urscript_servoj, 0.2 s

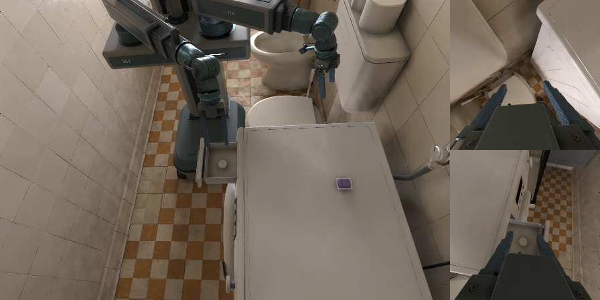R joints -44 43 43 -23 -64 44, 536 181 926, 57 5 -82, 10 -100 0, 50. L joints 60 4 10 0 -75 0, 288 583 892, 13 22 -97, 87 -50 0, 80. Torso joints 633. Camera 984 306 1638, -50 -12 -86, -3 99 -12
servoj([-0.7665, 0.043, 0.043, -0.4062, -1.1103, 0.7674]) # right
rq_move(95) # right
servoj([1.0496, 0.004, 0.010, 0.0035, -1.3071, -0.0013]) # left
rq_move(0) # left
set_torso([0.633])

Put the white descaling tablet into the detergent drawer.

servoj([-0.7656, 0.044, 0.044, -0.4029, -1.1126, 0.7651]) # right
servoj([1.0498, 0.004, 0.010, 0.0037, -1.3103, -0.0015]) # left
set_torso([0.637])
